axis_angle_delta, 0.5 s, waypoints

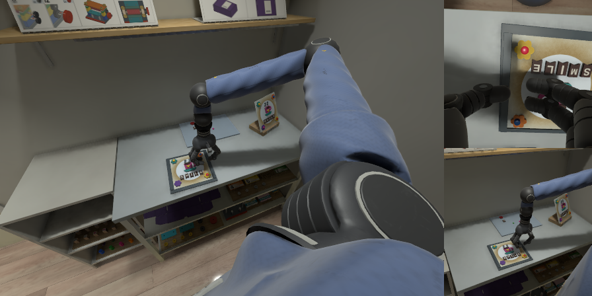R 607 -376 857, 0 4 -100, 36 93 4, 20, tips 0 -22 159, 15 20 160, -15 21 160. Camera 117 -62 1498, 55 -48 -69, -66 -75 0

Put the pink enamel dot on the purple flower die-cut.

position: 13.9 -13.7 0.0; rotation: -0.79 0.10 0.60 1.5; gripper: 2.1; thumb: 0.0 -0.1 0.1; index: 0.0 0.0 0.0; middle: 0.0 0.0 0.0
